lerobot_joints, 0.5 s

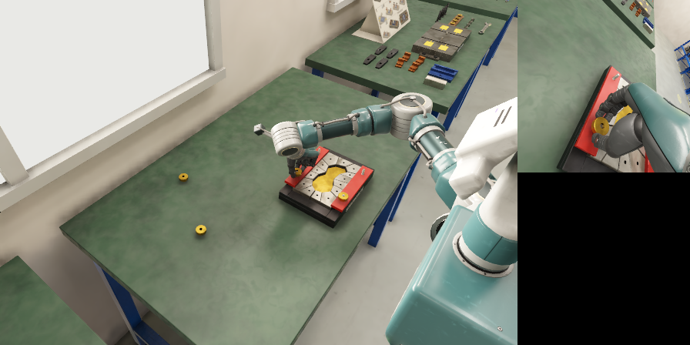R joints 85 51 -95 99 60 -109 135, 534 -298 920, -1 0 -100, 2 -100 0, 22, tips 14 26 124, 23 63 125, 5 64 126, -10 43 56, -22 42 51. Torso joints 690. Base. Camera 131 436 1696, 43 -58 -69, -79 -62 2
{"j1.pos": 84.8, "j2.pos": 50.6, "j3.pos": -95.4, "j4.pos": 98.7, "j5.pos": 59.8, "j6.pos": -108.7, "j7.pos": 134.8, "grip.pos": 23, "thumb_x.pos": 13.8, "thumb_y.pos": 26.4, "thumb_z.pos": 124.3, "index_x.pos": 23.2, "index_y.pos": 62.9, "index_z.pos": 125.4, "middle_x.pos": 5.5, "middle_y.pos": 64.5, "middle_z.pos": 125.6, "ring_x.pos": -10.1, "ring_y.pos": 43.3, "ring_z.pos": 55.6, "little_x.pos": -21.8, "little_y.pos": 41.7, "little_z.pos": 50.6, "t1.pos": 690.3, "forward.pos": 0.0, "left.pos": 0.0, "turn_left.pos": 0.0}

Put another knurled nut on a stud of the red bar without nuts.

{"j1.pos": 84.7, "j2.pos": 50.4, "j3.pos": -95.4, "j4.pos": 98.6, "j5.pos": 60.0, "j6.pos": -108.8, "j7.pos": 134.9, "grip.pos": 34, "thumb_x.pos": 14.0, "thumb_y.pos": 20.5, "thumb_z.pos": 124.5, "index_x.pos": 22.5, "index_y.pos": 70.3, "index_z.pos": 125.7, "middle_x.pos": 5.5, "middle_y.pos": 71.1, "middle_z.pos": 125.7, "ring_x.pos": -10.2, "ring_y.pos": 42.5, "ring_z.pos": 57.5, "little_x.pos": -21.6, "little_y.pos": 41.2, "little_z.pos": 52.1, "t1.pos": 690.3, "forward.pos": -0.2, "left.pos": 0.0, "turn_left.pos": 0.0}
